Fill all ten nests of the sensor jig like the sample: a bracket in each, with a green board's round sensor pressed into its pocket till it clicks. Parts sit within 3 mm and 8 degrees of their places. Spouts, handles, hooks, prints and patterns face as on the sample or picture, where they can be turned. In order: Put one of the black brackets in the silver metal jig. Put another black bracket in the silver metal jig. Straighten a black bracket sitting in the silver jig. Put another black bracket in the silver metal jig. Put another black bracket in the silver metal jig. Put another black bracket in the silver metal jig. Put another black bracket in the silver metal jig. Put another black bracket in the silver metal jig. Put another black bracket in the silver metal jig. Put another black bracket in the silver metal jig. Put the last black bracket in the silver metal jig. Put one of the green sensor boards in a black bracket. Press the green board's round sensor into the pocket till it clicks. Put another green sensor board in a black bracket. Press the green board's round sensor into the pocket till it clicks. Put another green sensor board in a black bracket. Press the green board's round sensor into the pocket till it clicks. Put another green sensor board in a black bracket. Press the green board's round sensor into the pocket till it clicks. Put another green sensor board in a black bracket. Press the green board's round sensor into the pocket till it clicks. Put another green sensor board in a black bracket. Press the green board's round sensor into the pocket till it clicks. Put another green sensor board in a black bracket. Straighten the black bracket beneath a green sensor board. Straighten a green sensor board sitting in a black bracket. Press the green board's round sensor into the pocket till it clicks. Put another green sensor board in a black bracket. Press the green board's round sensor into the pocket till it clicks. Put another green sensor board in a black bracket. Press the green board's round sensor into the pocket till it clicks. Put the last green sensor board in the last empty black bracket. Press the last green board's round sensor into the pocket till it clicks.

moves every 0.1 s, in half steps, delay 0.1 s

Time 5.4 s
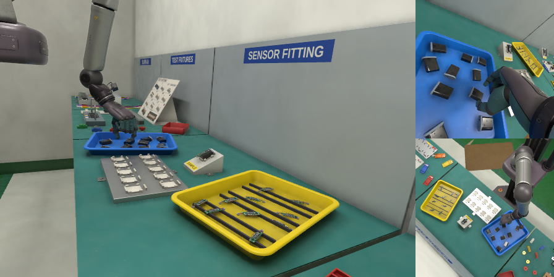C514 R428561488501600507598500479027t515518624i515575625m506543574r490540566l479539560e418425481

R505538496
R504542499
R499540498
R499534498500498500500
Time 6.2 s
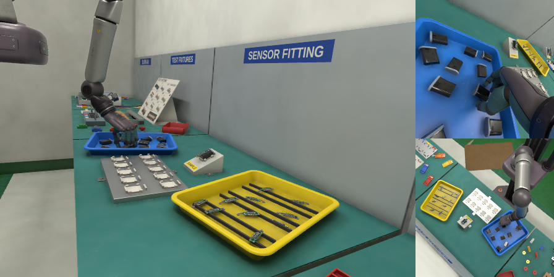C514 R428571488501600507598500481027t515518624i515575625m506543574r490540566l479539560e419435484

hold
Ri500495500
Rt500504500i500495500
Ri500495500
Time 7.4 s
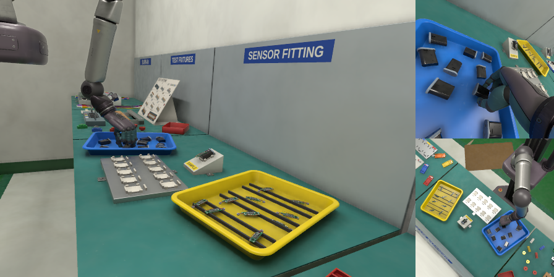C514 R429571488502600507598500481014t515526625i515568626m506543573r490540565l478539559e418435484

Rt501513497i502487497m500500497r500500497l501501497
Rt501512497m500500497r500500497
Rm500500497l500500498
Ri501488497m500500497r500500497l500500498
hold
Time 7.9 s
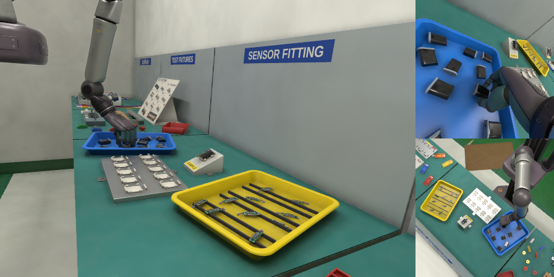C514 R429571488502600507598500481013t515527624i515567626m506544569r490540561l479540555e418435484

Rm500500497r500501497l500501498
R499492496
R499474496m500500497r500501498l500501498
R505446490500504500500
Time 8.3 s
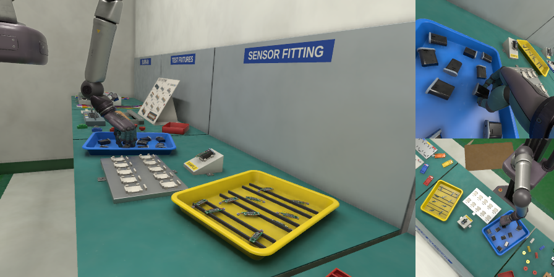C514 R428571488501600507598500481013t515527624i515567625m506544566r490541558l478541553e418434484

R514416475500508500500
R534414447498518501500m500501499r500501499l500501499
R557434413499528503500
R576464384499536503500
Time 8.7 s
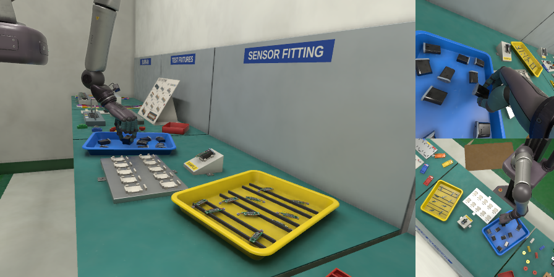C514 R431560485502600506597500477014t515527624i515567625m506544564r490541557l478541551e419423480

R585484368497540503500r499501499
R588494365497542503500
R588498363497544503500
R588498363496544501500
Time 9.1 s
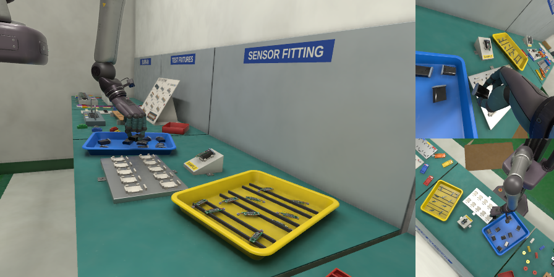C514 R446555462501600505588502453014t515527624i515567625m506545563r490543556l478542551e432417466

R588498363496544501500
R588498365496542501500
R588500365496542501500
R588500365498542501500
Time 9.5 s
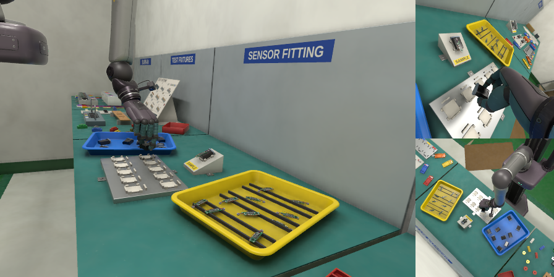C514 R459555441500600503575501434014t515527624i515567625m506545563r490543556l478542551e439416456

R588498365498544501500
R583508373498542501500
R575526387496536501500
R554544416496526501500
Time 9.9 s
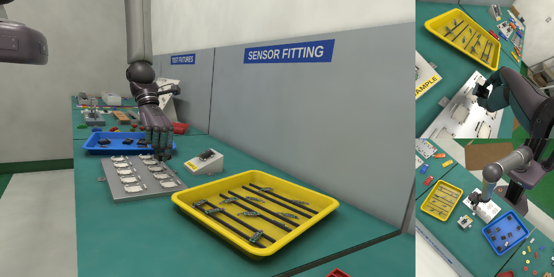C514 R475556419500600501556501417014t515527624i515567625m506545563r490543556l478542551e447417444

R532552448497516499500
R511544479
R502526493
hold
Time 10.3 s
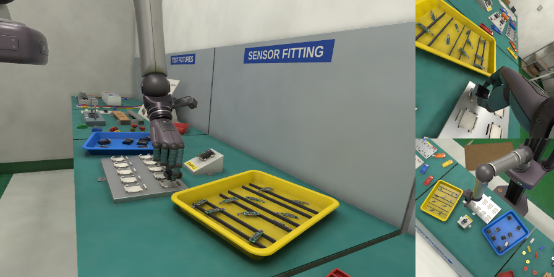C514 R482564407500600500546500411014t515527624i515567625m506545563r490543556l478542551e454426438

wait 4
R498500501
hold
hold
R494498500500504500500
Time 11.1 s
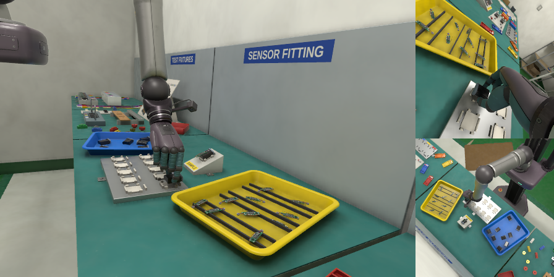C514 R482565408500600500546500411014t515527624i515567625m506545563r490543556l478542551e454427438

R490500502500508500500
R490504502500510500500
R492510501500508500500
R496514501
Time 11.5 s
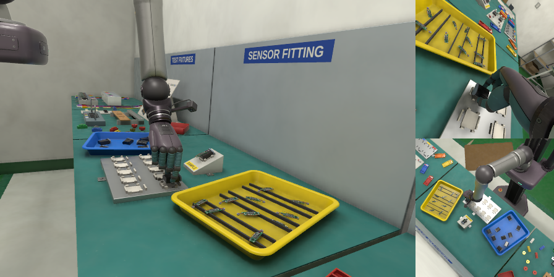C514 R481565408500600500542500409014t515527624i515567625m506545563r490543556l478542551e454427438

R496514501t500509498i501491498
R497510499t500503499i501497499
Rt500499500i500501500
Rt500497500i500503500
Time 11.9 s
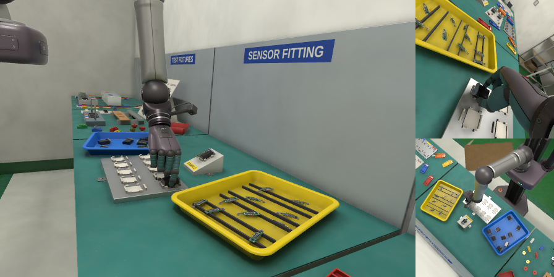C514 R480567408500600500541500409015t515526624i515568625m506545563r490543556l478542551e455429439

Rt501495500i500505500
Rt500493500i500506500m500499505r500500503l501498503
Rt500495500i500504500m500500506r500499504l500499503
Rt500498500m500500506r500498507l500499504
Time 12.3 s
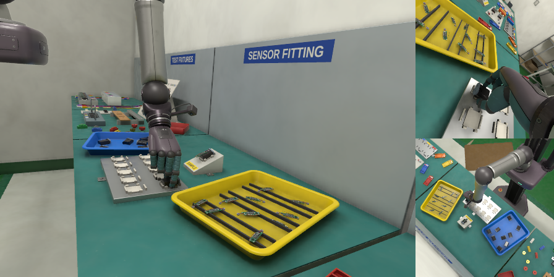C514 R481568408500600500541500409023t515520624i515573625m506544566r490542557l478541552e455429439

R497496499m500500506r500499504l500499502
R497480499m500499505r500500504l501498504
R497462503i500499500m500500502r500500502
R489442521500502500500m500500502r500500502l501499503
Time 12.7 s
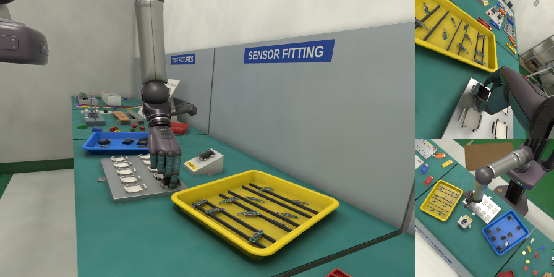C514 R481567408500600500541500409025t515519624i515574626m506544572r490541563l478540556e455429438

R478434549500504500500t500498500i500501500r500500502
R460448587501506497500l500500502
R445472623501506497500r500499501
R435492641501508497500
